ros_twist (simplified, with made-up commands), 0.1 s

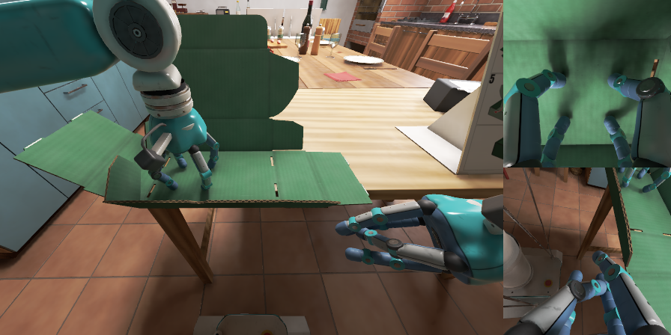R 254 -136 793, 18 80 -57, 81 -45 -37, 0, tips 0 20 111, 18 0 130, 0 25 131, -18 0 131. L 387 113 785, 0 1 -100, -70 71 1, 66, tips 0 39 123, 40 0 123, 0 -40 123, -40 0 123. Base. Head 0 43. Camera 159 0 1013, 73 0 -68, 0 -100 0

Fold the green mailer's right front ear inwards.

right_twist: {linear: {x: 0.107, y: 0.042, z: 0.024}, angular: {x: 0.02, y: 0.24, z: 0.00}}
right_gripper: {position: 0.000}
right_thumb: {thumb_x: 0.000, thumb_y: 0.000, thumb_z: 0.000}
right_index: {index_x: 0.000, index_y: 0.000, index_z: 0.000}
right_middle: {middle_x: 0.000, middle_y: 0.000, middle_z: 0.000}
right_ring: {ring_x: 0.000, ring_y: 0.000, ring_z: 0.000}
left_twist: {linear: {x: 0.001, y: -0.004, z: -0.010}, angular: {x: 0.00, y: 0.00, z: 0.00}}
left_gripper: {position: 0.066}
left_thumb: {thumb_x: 0.000, thumb_y: 0.000, thumb_z: 0.000}
left_index: {index_x: 0.000, index_y: 0.000, index_z: 0.000}
left_middle: {middle_x: 0.000, middle_y: 0.000, middle_z: 0.000}
left_ring: {ring_x: 0.000, ring_y: 0.000, ring_z: 0.000}
cmd_vel: {linear: {x: 0.000, y: 0.000}, angular: {z: 0.00}}
head: {pan: 0.00, tilt: 0.00}
